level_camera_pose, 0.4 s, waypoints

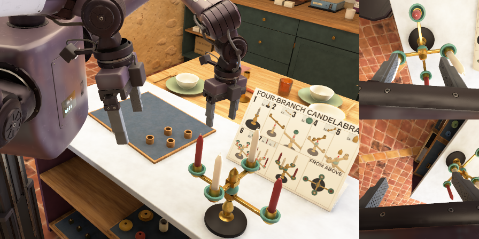R -74 371 591, 19 98 -3, 13 0 99, 110. L 146 509 848, 1 100 0, 83 -1 55, 70. Base. Camera 866, 3 52 85, 100 -6 0
R482593398519598497513500599110 L536627462501600500583499555070 B500500500

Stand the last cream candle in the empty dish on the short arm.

R482593397519598497513500599110 L533628461500600500583500555070
